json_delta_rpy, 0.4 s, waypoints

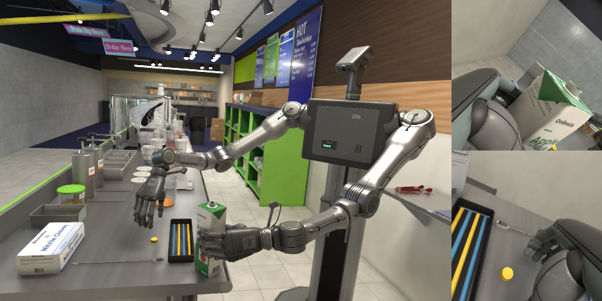R 776 -500 81, 0 1 -100, 91 41 1, 79, tips 18 8 148, 25 104 149, 5 104 149, -15 105 145, -33 105 130. L 794 -208 138, -15 -96 -24, -99 16 0, 61, tips 18 -17 148, 25 -95 149, 5 -96 149, -14 -96 145, -33 -106 130. Camera 1430 272 559, -80 -56 -19, -58 81 6

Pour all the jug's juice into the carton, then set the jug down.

{"right": {"position": {"x": -64.1, "y": -60.9, "z": 56.6}, "rotation": {"roll": 3.3, "pitch": 1.5, "yaw": -4.1}, "grip": 0.97, "thumb": {"thumb_x": 0.0, "thumb_y": -18.5, "thumb_z": -0.5}, "index": {"index_x": 0.0, "index_y": 16.4, "index_z": 0.1}, "middle": {"middle_x": 0.0, "middle_y": 18.0, "middle_z": 0.1}, "ring": {"ring_x": 0.5, "ring_y": 17.5, "ring_z": -0.9}, "little": {"little_x": -0.4, "little_y": 13.8, "little_z": -5.1}}, "left": {"position": {"x": 0.1, "y": 0.2, "z": 0.0}, "rotation": {"roll": 0.0, "pitch": 0.1, "yaw": 0.0}, "grip": 0.41, "thumb": {"thumb_x": 2.7, "thumb_y": -34.1, "thumb_z": -7.1}, "index": {"index_x": -0.7, "index_y": 19.0, "index_z": -3.0}, "middle": {"middle_x": 0.1, "middle_y": 9.5, "middle_z": -1.8}, "ring": {"ring_x": -0.3, "ring_y": 4.2, "ring_z": -1.1}, "little": {"little_x": 0.5, "little_y": -0.9, "little_z": -0.5}}}
